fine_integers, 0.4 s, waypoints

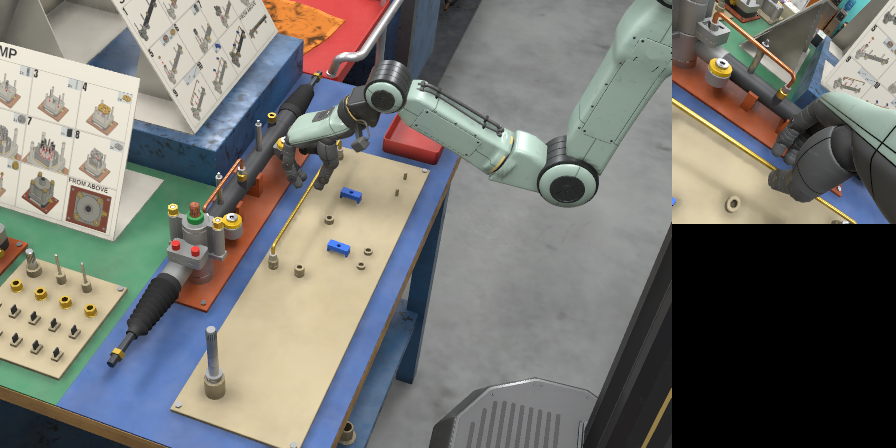R 608 29 981, 1 0 -100, 100 -8 1, 17, tips 19 38 149, 31 74 150, 8 74 150, -14 49 72. Camera 276 1249 2034, 16 -72 -68, -96 -26 5
60816,2857,98140,22963,21275,131,1723,1903,3785,14889,3091,7390,14961,837,7447,15016,-1352,4910,7195

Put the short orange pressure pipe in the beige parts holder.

63386,5669,103105,22969,21290,103,1860,1916,3703,14890,3093,7457,14964,835,7521,15019,-1353,4824,7883
